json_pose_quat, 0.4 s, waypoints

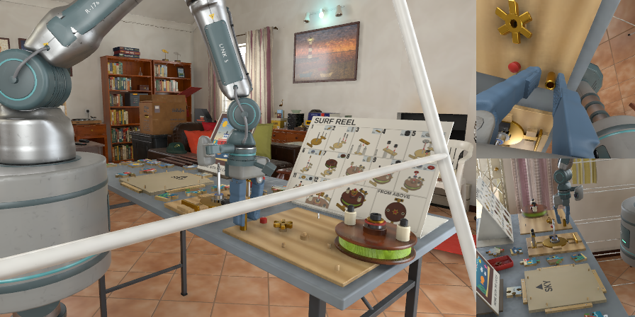R 411 -254 836, -1 1 -100, -100 -9 1, 27. Base. Camera -56 -884 1111, 58 80 -16, 81 -59 1
{"arm": {"position": [0.411, -0.254, 0.836], "rotation": [0.002, 0.737, -0.675, -0.007], "gripper": 0.027}, "base": [0.000, 0.000, 0.000]}

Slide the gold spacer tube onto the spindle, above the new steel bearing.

{"arm": {"position": [0.412, -0.254, 0.836], "rotation": [-0.002, 0.737, -0.675, -0.004], "gripper": 0.012}}
